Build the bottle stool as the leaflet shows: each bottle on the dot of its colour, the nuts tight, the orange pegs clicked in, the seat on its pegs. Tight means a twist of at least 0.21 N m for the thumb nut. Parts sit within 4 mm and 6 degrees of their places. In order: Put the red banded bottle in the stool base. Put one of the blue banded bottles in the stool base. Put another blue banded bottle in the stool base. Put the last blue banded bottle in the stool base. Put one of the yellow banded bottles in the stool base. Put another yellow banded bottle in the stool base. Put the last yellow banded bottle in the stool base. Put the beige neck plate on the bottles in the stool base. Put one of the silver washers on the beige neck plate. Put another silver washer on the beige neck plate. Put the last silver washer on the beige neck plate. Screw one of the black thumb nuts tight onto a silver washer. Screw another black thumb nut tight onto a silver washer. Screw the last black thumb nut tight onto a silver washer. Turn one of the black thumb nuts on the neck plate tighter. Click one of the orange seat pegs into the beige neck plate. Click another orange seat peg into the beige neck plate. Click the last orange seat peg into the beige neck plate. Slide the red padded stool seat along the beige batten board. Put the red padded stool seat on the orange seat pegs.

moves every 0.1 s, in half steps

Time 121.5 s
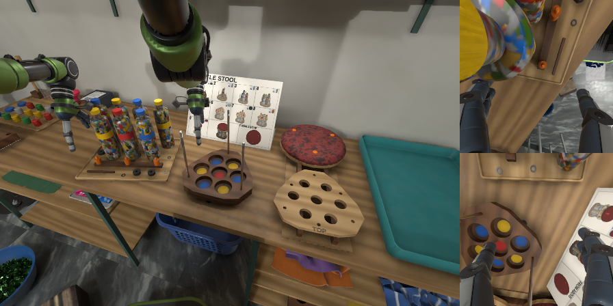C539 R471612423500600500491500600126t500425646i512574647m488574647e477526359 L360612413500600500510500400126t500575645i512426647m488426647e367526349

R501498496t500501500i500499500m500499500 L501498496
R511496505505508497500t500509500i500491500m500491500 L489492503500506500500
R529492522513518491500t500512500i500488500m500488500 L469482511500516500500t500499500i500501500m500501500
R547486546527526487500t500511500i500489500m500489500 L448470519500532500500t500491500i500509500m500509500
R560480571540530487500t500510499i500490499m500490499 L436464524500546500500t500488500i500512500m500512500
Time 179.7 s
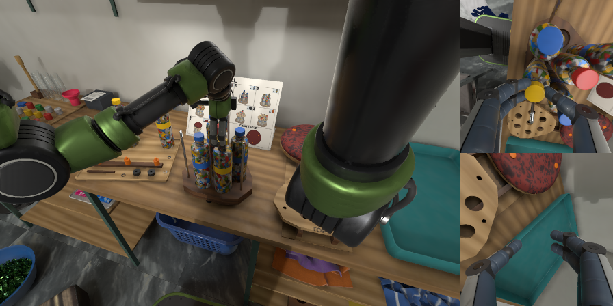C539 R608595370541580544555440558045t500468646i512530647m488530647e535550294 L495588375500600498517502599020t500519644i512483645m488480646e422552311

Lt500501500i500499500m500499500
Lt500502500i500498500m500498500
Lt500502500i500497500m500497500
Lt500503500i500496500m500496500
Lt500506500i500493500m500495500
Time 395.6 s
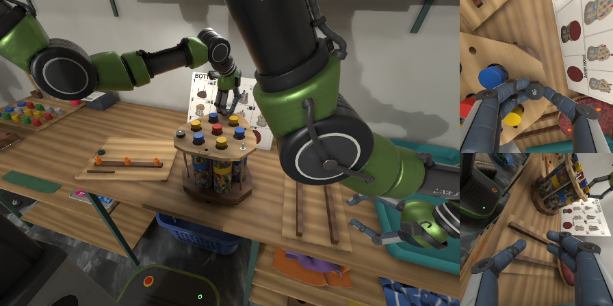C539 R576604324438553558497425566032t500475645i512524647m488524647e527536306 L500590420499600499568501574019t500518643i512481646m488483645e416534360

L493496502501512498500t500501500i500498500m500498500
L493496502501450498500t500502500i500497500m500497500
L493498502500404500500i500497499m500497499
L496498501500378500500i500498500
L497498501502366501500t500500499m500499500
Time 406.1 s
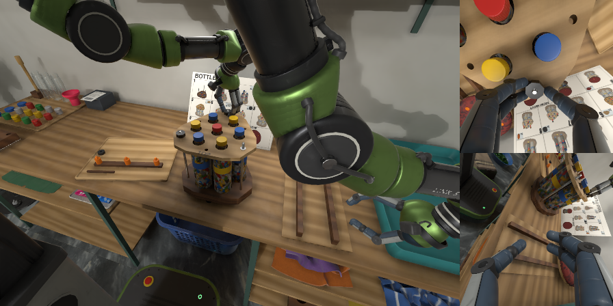C539 R576604324438553557497425566032t500475645i512524647m488524647e527536306 L499589421501600500431500572024t500520645i512479647m488481647e436517367

L498498499500608500500t500490496i500510497m500508497
L496498499500630500500t500489495i500511496m500508497
L496498499502636501500t500487495i500512495m500510496
L496496499503638499500t500485493i500514494m500512495
L496496499503636499500t500484493i500515494m500513495
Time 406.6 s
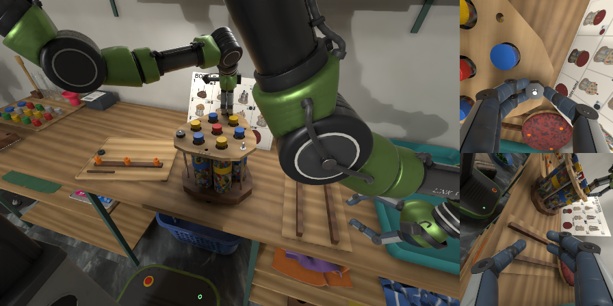C539 R576604324438553558497425566032t500475645i512524647m488524647e527536306 L499590421500600499520502598019t500518644i512481646m488483645e422530361

L496496499503634499500t500482492i500516494m500514494
L496494501503612497500t500490496i500509497m500508497
L496494501503572497500t500499500i500501500m500501500
L495494503501534496500t500501500i500498500m500498500
Lt500503500i500497500m500497500
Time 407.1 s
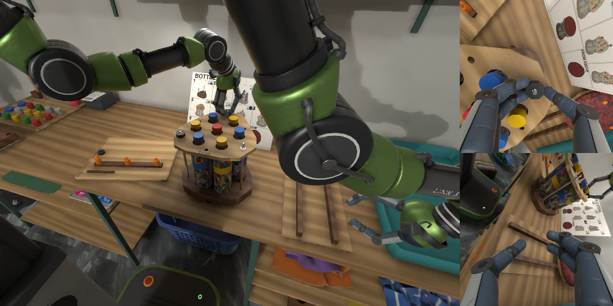C539 R576604324438553558497425566032t500475645i512524647m488524647e527536306 L499589421500600500573500568023t500520644i512480646m488481646e414534360

Lt500503500i500497500m500497500
Li500497500
Lt500501500
hold
L498498499500480500500
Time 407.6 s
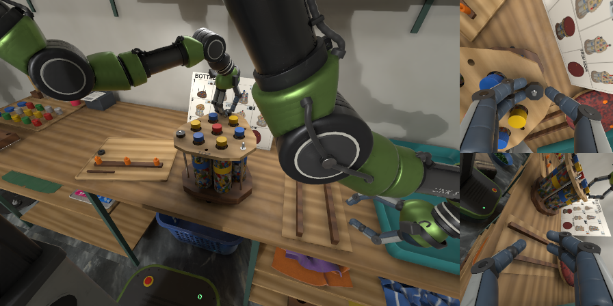C539 R576604324438553557497425566032t500475645i512524647m488524647e527536306 L499589421500600500573500568028t500522644i512476646m488478646e414534360

L496500499500438500500m500501499
L496500499500400500500
L496500499500376500500
L498496499502368501500m500499500
L498496499502364501500t500501500
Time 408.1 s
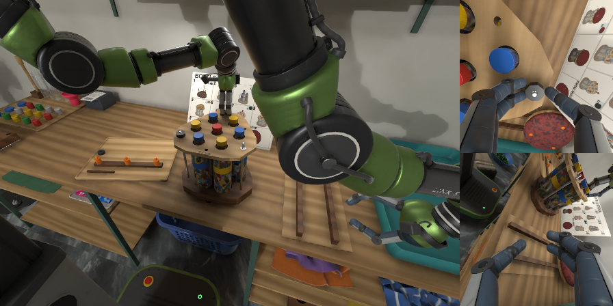C539 R576604324438553558497425566032t500475645i512524647m488524647e527536306 L498590421501600499503501600028t500522644i512476646m488477645e421531360

L498496499501362503500
L496496499501362503500
L494496498501380503500t500498501i500504500m500503501
L494496498501422503500
L494496498499480502500t500498501i500504500m500503501
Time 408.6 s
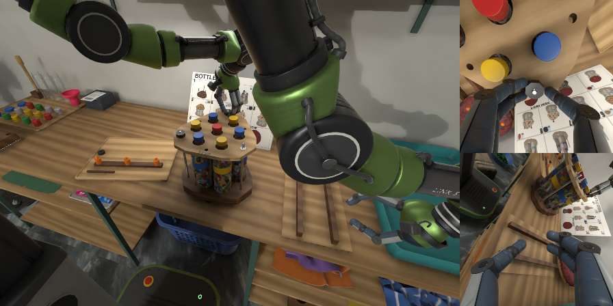C539 R576604324438553557497425566032t500475645i512524647m488524647e527536306 L498590421501600500427500569025t500521645i512478647m488479646e436518367

L496496499500548500500t500500501i500501500m500501500
L498496499500598500500t500491497i500508498m500507498
L496498499500626500500t500480491i500517494m500515494
L496498499502636501500t500474487i500522491m500520491
L496498499503638499500t500480490i500518493m500516493
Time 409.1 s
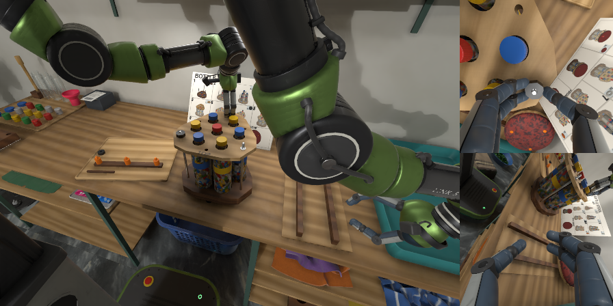C539 R576604324438553558497425566032t500475645i512524647m488524647e527536306 L499590421500600498496502600019t500517643i512481646m488482645e426527362

L496496499503638499500t500479490i500520492m500518493
L494496498503634499500t500478489i500521492m500519492
L494494500503620497500t500485494i500514496m500513496
L496494501503580497500t500496499i500503499m500503499
L495494503503526497500t500501500i500498500m500499500
